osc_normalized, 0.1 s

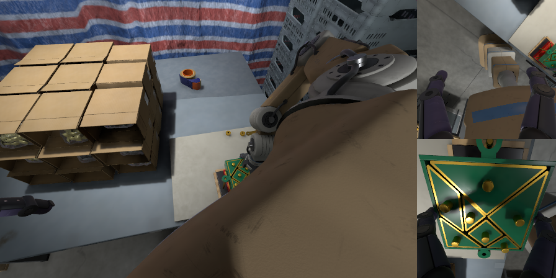R 114 -349 141, 1 0 -100, -79 61 0, 126, tips 0 -83 140, 0 80 142. L 254 127 553, 0 0 -100, 0 -100 0, 126, tips 0 75 146, 0 -74 147. Base. Head -48 56. Camera 62 -55 779, 37 -41 -83, -74 -67 0

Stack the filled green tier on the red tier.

[0.002, 0.000, -0.017, 0.000, 0.000, 0.000, -1.00, 0.000, 0.000, 0.000, 0.000, 0.000, 0.000, 0.000, 0.000, 0.000, 0.000, 0.000, 0.000, -1.00, 0.000, 0.000, 0.000, 0.000, 0.000, 0.000, 0.000, 0.000, 0.000, 0.000, 0.000]
